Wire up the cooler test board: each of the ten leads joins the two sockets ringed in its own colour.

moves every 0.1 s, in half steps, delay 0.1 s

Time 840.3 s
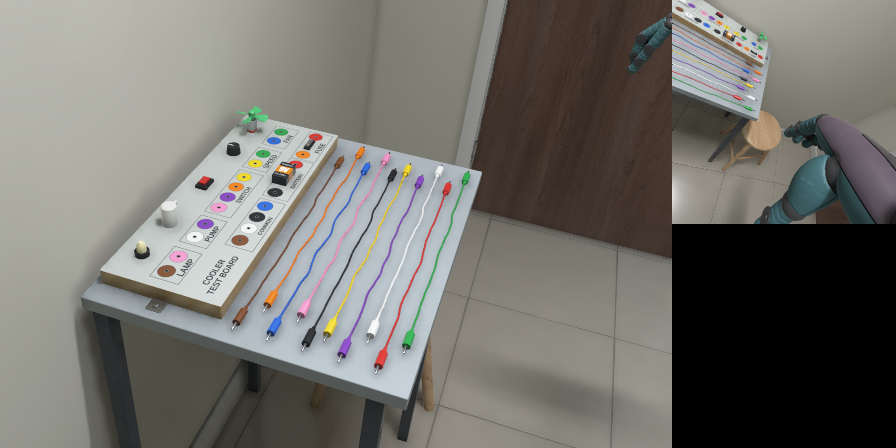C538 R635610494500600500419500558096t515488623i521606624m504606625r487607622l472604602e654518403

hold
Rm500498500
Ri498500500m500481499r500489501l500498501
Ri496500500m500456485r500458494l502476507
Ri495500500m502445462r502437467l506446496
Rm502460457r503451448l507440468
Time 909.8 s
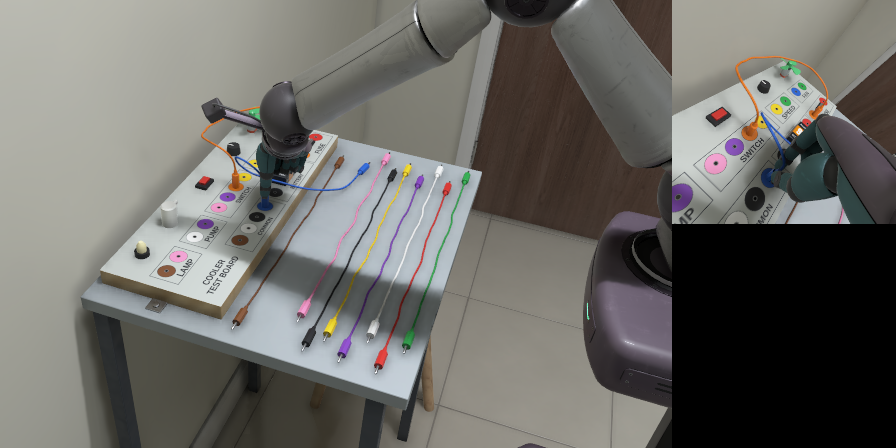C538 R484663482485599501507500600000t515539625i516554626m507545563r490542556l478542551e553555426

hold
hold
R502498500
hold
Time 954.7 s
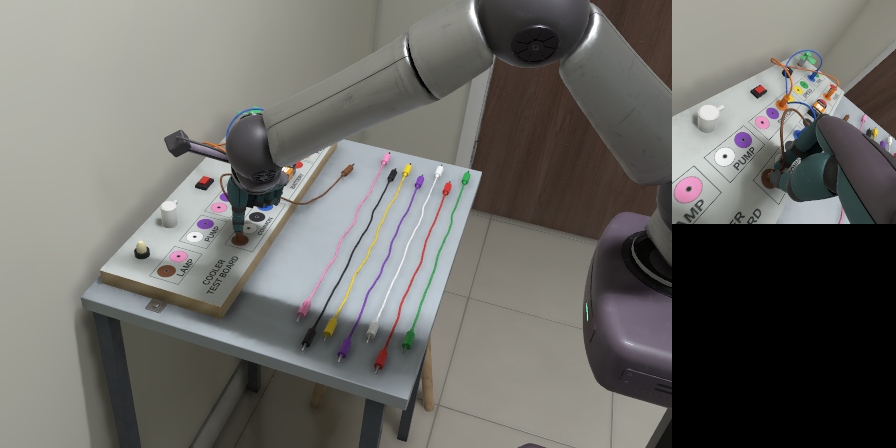C538 R476663460485599501507500600000t515538625i516553626m507545563r490542556l478542551e551559409

R504538501
R504534499
R504520499
R504506499
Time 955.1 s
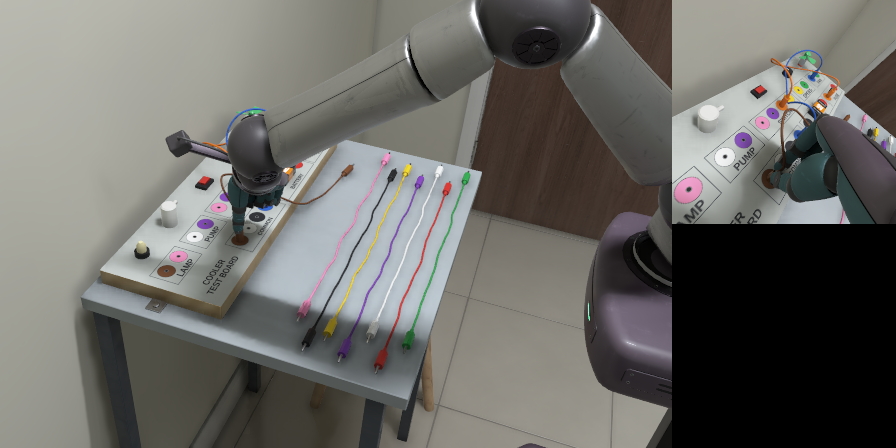C538 R476663460484599501507500600000t515537625i516552626m507545563r490542556l478542551e550559409

R504502501
hold
hold
R504504501
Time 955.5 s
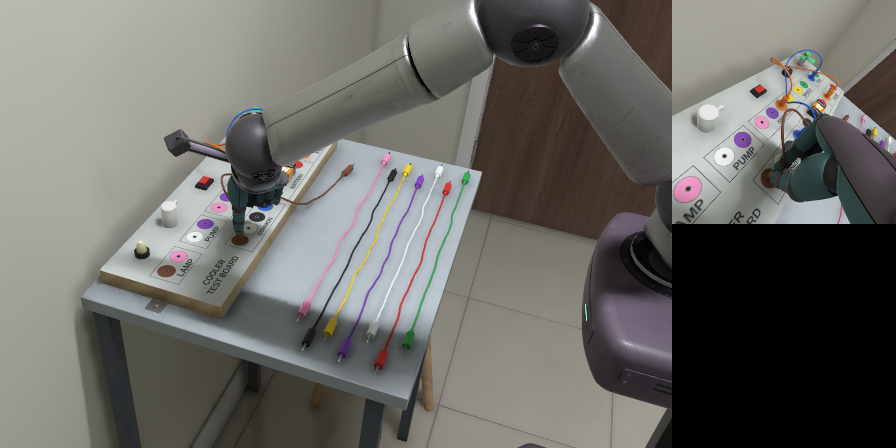C538 R476663460486599501507500600000t515537625i516552626m507545563r490542556l478542551e551558409

hold
hold
R502498500
hold
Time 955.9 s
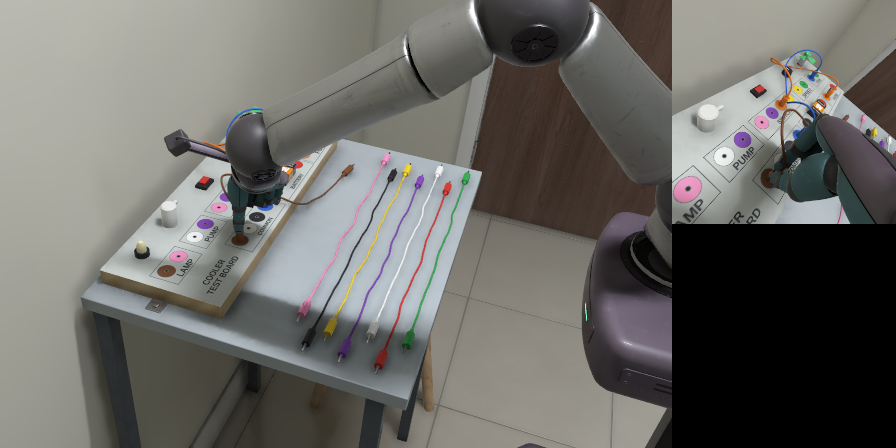C538 R476663460486599501507500600000t515537625i516552626m507545563r490542556l478542551e551558409

hold
hold
Rt501515495i502488495r500501500
Rt501508497i501495498m500500504r500499502l500499501
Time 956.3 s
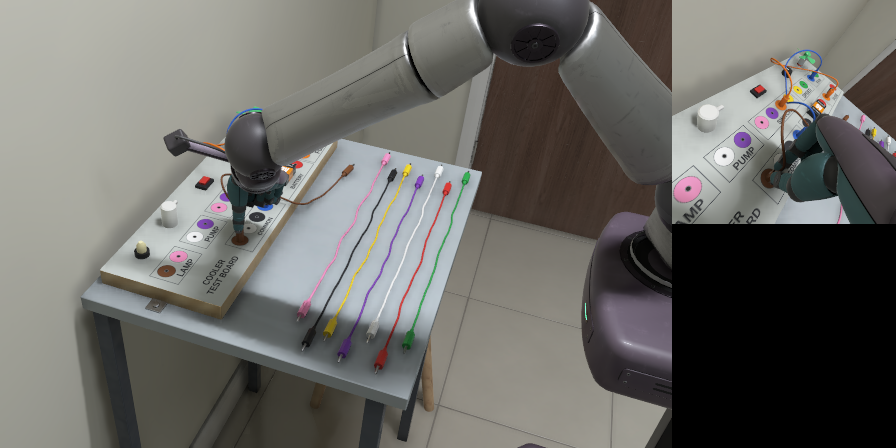C538 R476663459486599501507500600000t515537625i516552626m507545563r490542556l478542551e551558409

Rt500498499i499507500m500499506r500498506l501498505
Rt500494499i498511500m500497509r500498508l501498508
Rt500493499i499511498m500499508r500499507
Ri499508499m500500503l500499504
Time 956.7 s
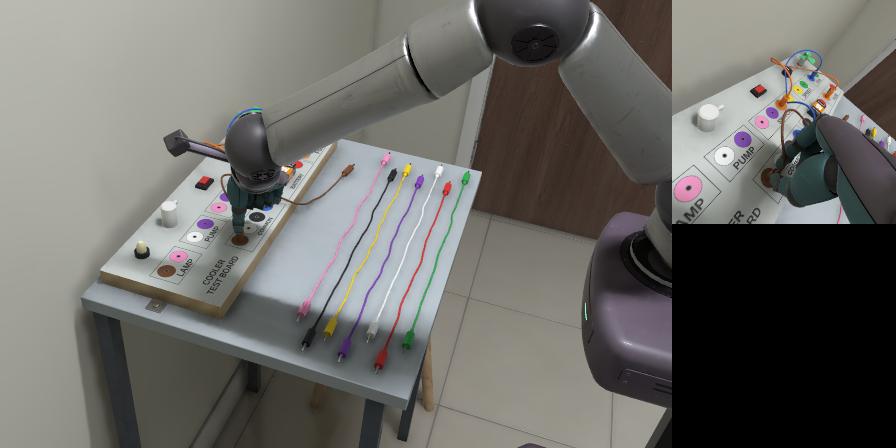C538 R476663459486599501507500600002t515534624i516559626m507542571r490540563l479540557e551558409

Rt500498500i499503500m500501502r500500502
Ri500500501
R504494503
R504482503
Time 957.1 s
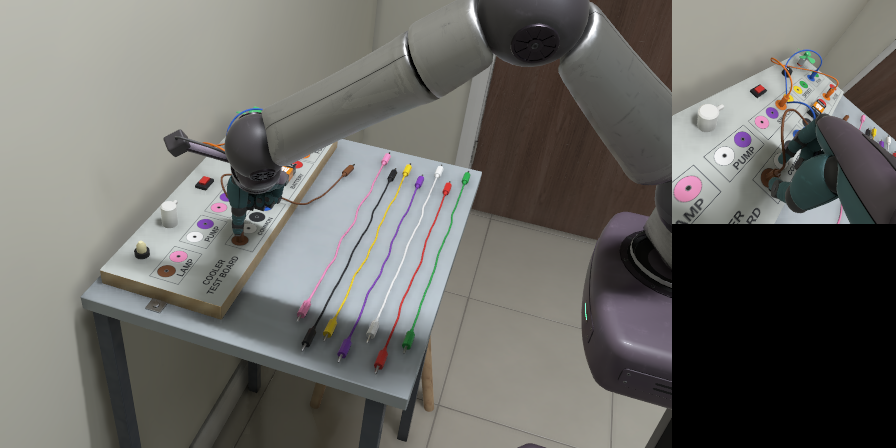C538 R476663459486599501507500600008t515530624i515564625m507543574r490540566l479539560e551558409

R507464505
R514440512500498500500
R524424526501492494500
R539422550501476482500
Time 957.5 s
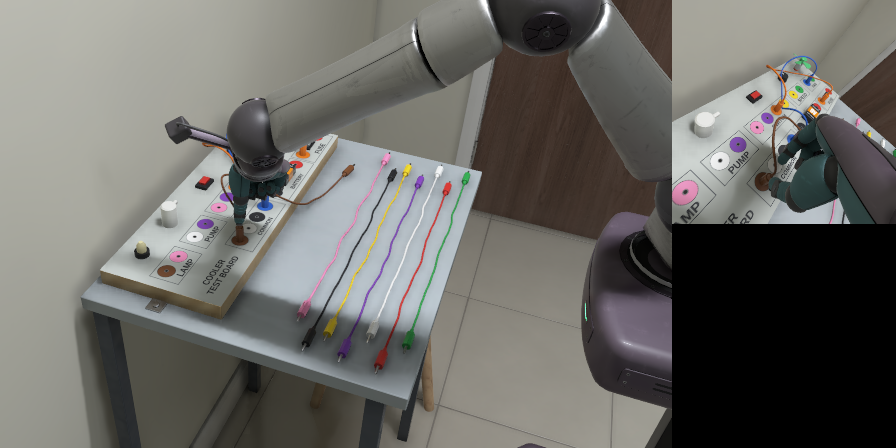C538 R476659460486599501507500600008t515530624i515563626m507543574r490540566l479539560e553556410

R550432572500460470500
R558448585504444460500
R561464590507436454500
R562478588513432453500
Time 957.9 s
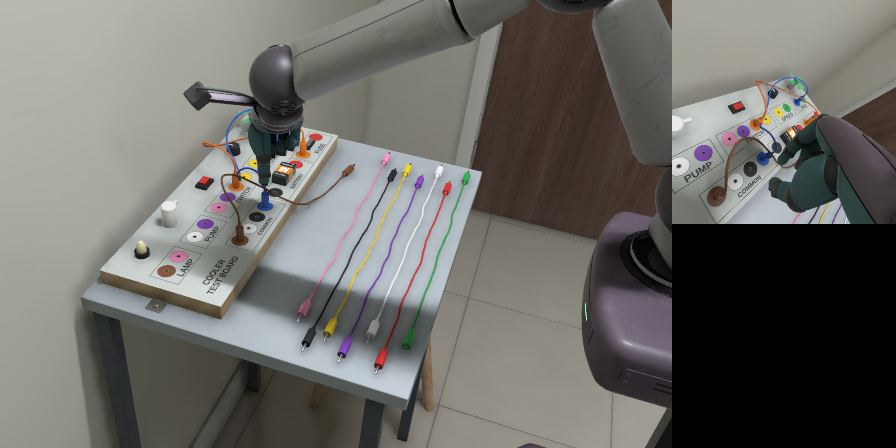C538 R484647470499600500488500599008t515530624i515563626m507543574r490540566l479539560e560548417

R560488588517432454500
R560496586523432455500
R562502584527432457500
R563506580530430460500
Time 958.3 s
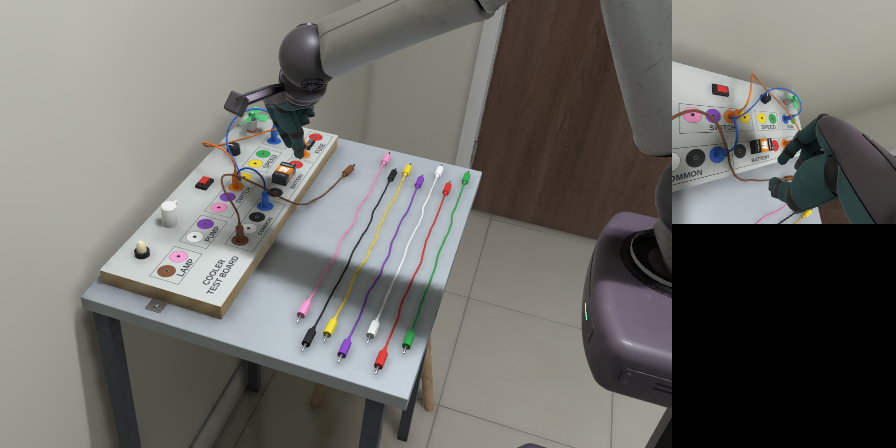C538 R494644484523597513452499588008t515530624i515563626m507543574r490540566l479539560e565544424

R563512578534430463500e510494501
R562518576539430467500e495502481
R556524569538436473500
R545524549531450480500
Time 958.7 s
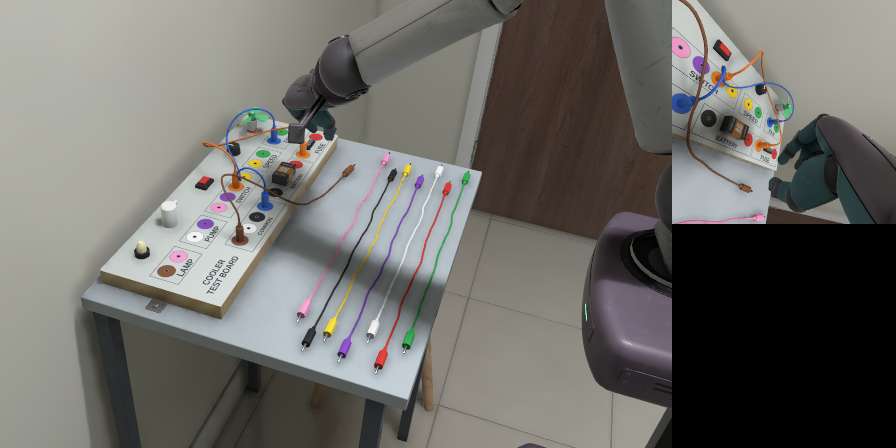C538 R505646501531583546419498559008t515530624i515563626m507543574r490540566l479539560e567543424

R533520533522464485500e463530448
R527516524518472490500e475520476
R525516524515476492500e497504518
R525518524515476492500
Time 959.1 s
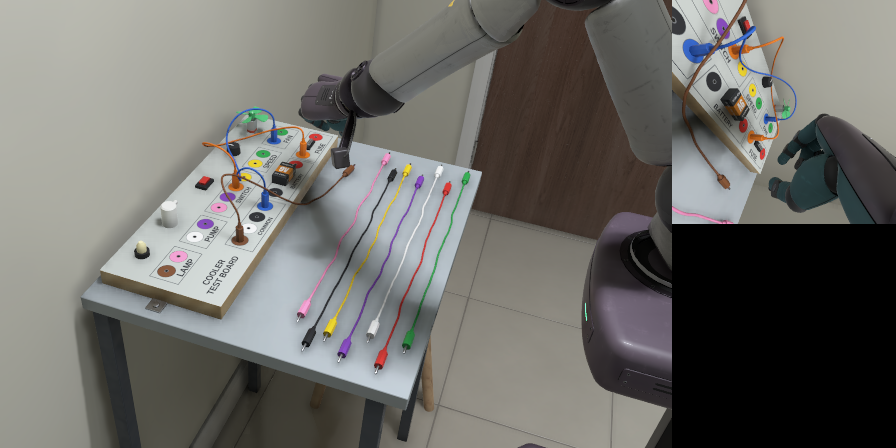C538 R510649507526573563408499540008t515530624i515563626m507543574r490540566l479539560e561547417

R524524526517474494500
R528536530523466493500e530492622
R531552535529458494500e526508641
R528570532527458498500e507530632
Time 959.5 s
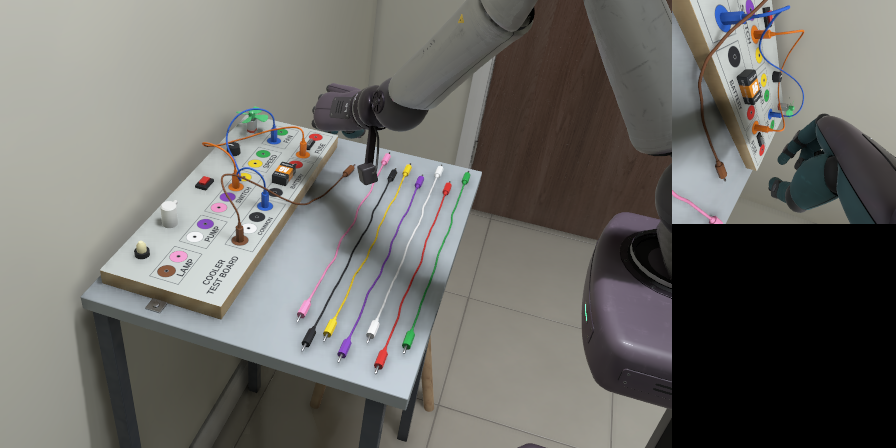C538 R515654512519565574403500525008t515530624i515563626m507543574r490540566l479539560e564546428

R521584523518468501500e480554606
R512586512510480501500
R505576505
R504552503
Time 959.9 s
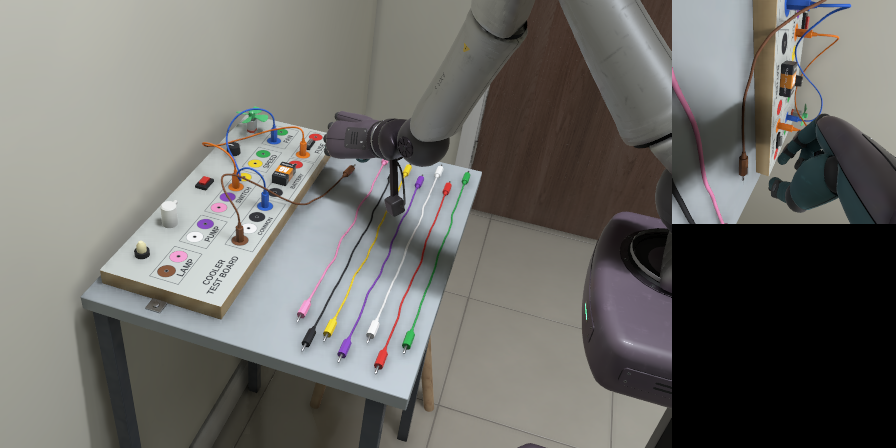C538 R517666517506556582400499509008t515530624i515563626m507543574r490540566l479539560e563552446

R502528500
hold
hold
hold
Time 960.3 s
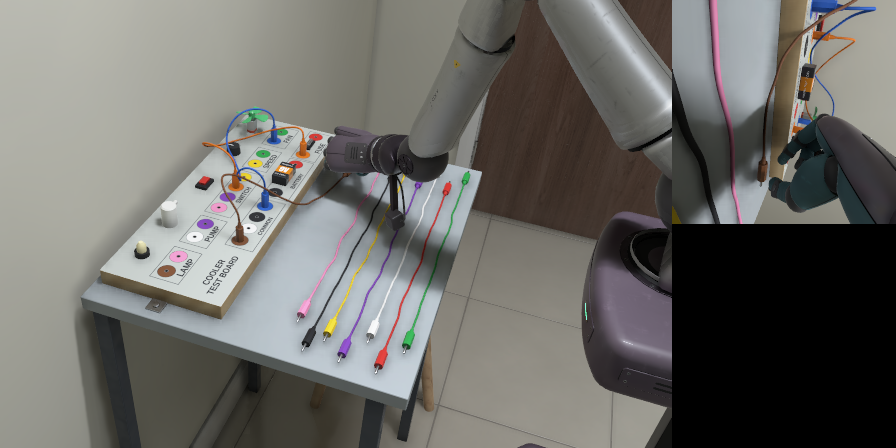C538 R517671517506556583400499508008t515530624i515563626m507543574r490540566l479539560e559557450

hold
hold
hold
hold
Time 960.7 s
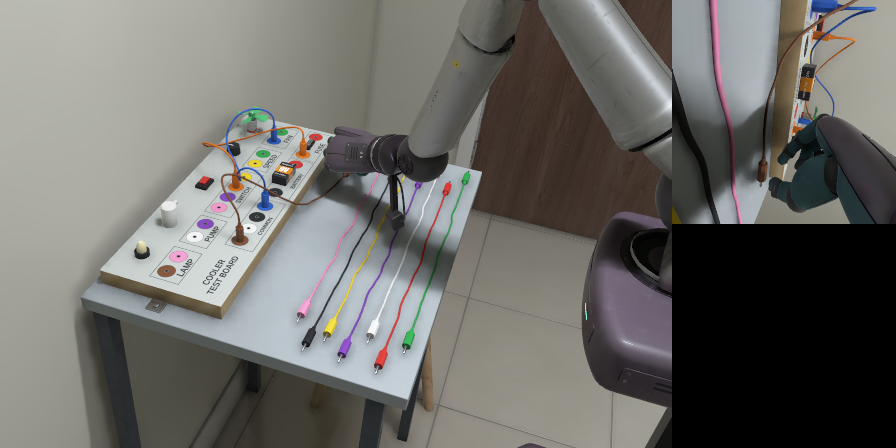C538 R517671517506556583400499508008t515530624i515563626m507543574r490540566l479539560e559557450

hold
hold
hold
hold
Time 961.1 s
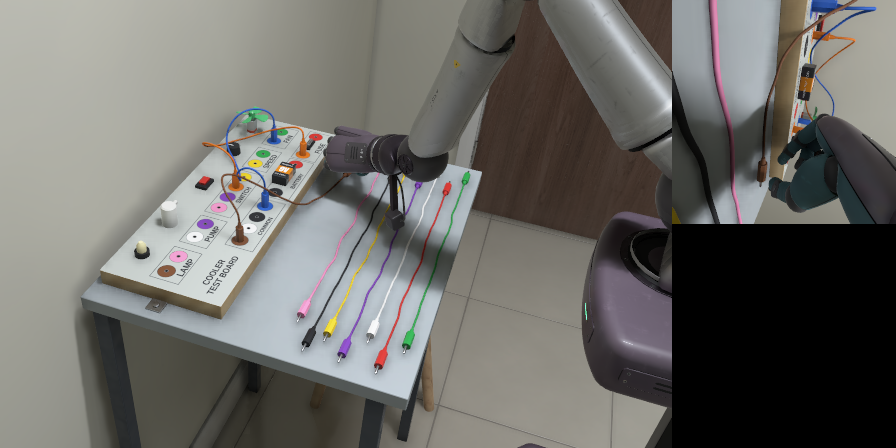C538 R517671517506556583400499508008t515530624i515563626m507543574r490540566l479539560e559557450

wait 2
R502500500
R504504501
R506508501500502500500
R506512501
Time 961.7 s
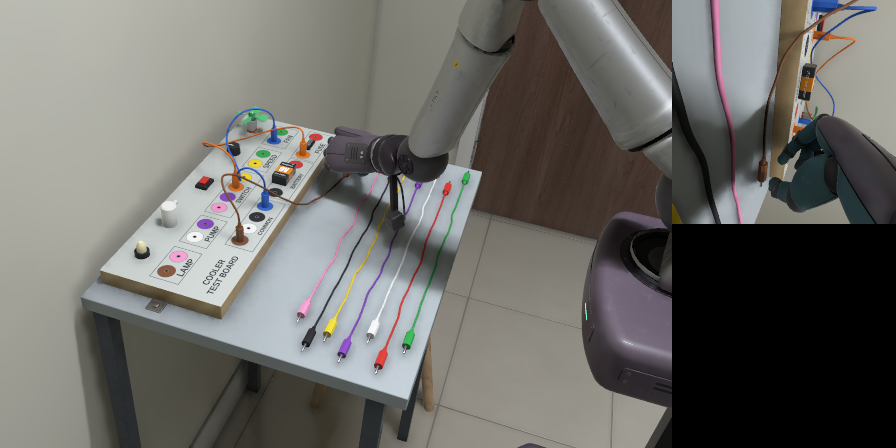C538 R517672517506556583400499508008t515530624i515563626m507543574r490540566l479539560e559557450

R504514501
R502514498
R502516498
R502514498
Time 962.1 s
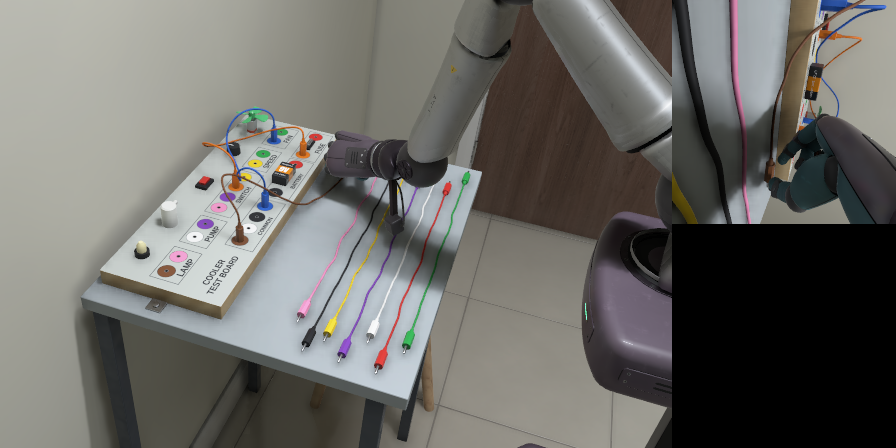C538 R518674517506556583400499509008t515530624i515563626m507543574r490540566l479539560e558559451

R502514500
R502512500
hold
hold
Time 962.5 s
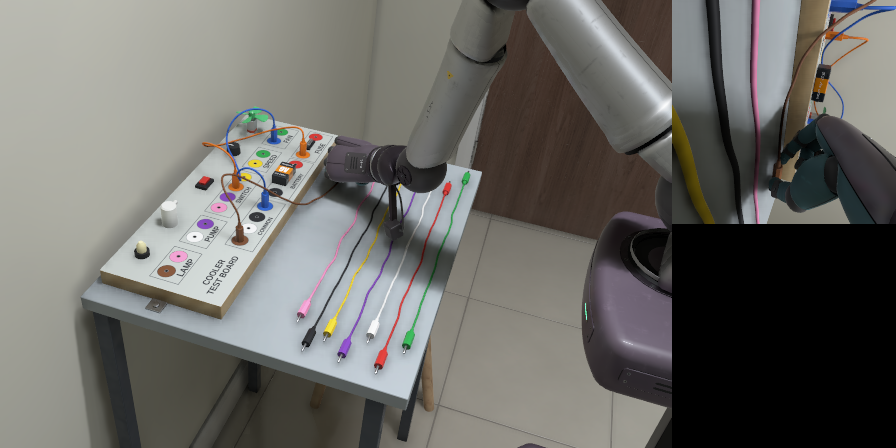C538 R518676517506556583400499509008t514530624i515563626m507543574r490540566l479539560e557561452

R502498500
Rt501500500
hold
hold
hold
